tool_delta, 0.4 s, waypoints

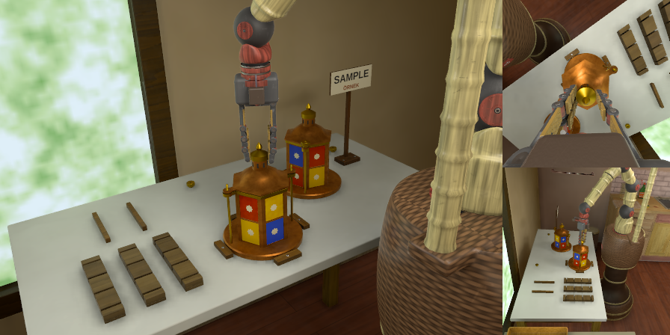R -2 431 974, 0 100 0, -100 0 0, 39. Base. Camera 1444, -2 43 90, 100 5 0

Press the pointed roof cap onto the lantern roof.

R500499497500500500513 B500500500
